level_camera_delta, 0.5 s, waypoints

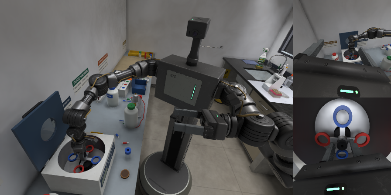R -311 778 534, 0 100 0, 15 0 -99, 46. L 116 296 338, -98 7 20, 21 32 92, 110. Base. Camera 940, 4 56 83, 100 -7 0

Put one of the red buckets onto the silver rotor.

R500495500500377499500 L500500500 B500500500
